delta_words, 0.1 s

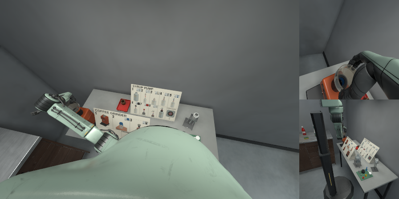R -545 667 367, -1 100 -1, -38 0 92, 83, tips 19 4 149, 31 107 150, 8 107 150, -14 51 68. Base. Head 12 57. Camera 961, 0 84 54, 100 0 0

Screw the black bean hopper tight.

R left 1 cw 16 tipright 1 close 15t503536497i498482500m500484498r500500500 B500500500 E500500
